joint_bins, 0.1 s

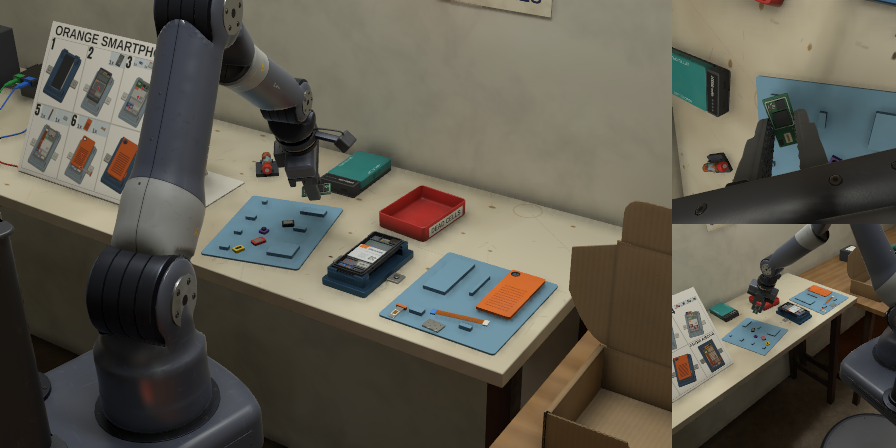R joints -26 42 85 1 27 72, 573 247 87, 39 19 -90, -65 -63 -42, 22. Torso joints 516. Camera -561 -1029 963, 59 64 -49, 72 -69 -4

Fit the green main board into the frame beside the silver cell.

137 126 131 128 132 141 47 128
